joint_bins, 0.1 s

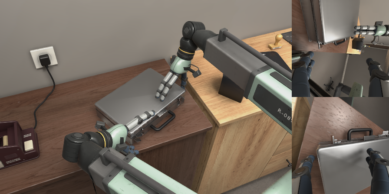R joints 4 88 168 19 -94 -105, 621 -134 69, -6 33 -94, -18 92 34, 126, tips 0 -75 146, 12 74 147, -12 74 147. L joints 16 78 39 59 -93 75, 504 85 100, 9 -86 -50, 6 -50 87, 126, tips 0 75 145, 12 -74 147, -12 -74 147. Torso joints 656. Camera 71 369 797, 57 -40 -72, -56 -83 1

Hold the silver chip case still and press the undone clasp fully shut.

128 128 128 128 128 128 255 128 128 128 128 128 128 128 128 128 128 128 128 128 128 128 255 128 128 128 128 128 128 128 128 128 128
